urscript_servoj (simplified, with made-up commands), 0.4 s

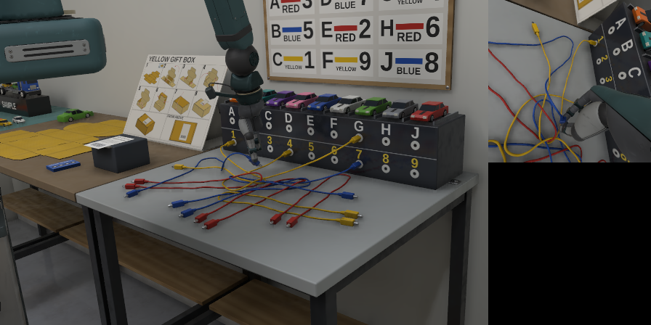R joints -23 66 94 9 -39, 514 187 57, -13 -47 -87, 47 75 -47, 0, tips 15 39 124, 19 60 126, 7 45 62. Torso joints 809. Base. Camera -28 -909 407, 41 87 -28, 89 -44 -7
servoj([-0.4097, 1.1554, 1.6407, 0.1498, -0.6799])
rq_move(255)
set_thumb([0.015, 0.039, 0.124])
set_index([0.019, 0.060, 0.126])
set_middle([0.007, 0.045, 0.062])
set_torso([0.809])
set_base([0.000, 0.000, 0.0000])

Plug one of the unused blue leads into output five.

servoj([-0.3982, 1.1631, 1.6775, -0.0501, -1.0736])
set_thumb([0.018, 0.049, 0.120])
set_index([0.018, 0.046, 0.121])
set_middle([0.007, 0.045, 0.063])
set_base([0.000, 0.000, -0.0001])
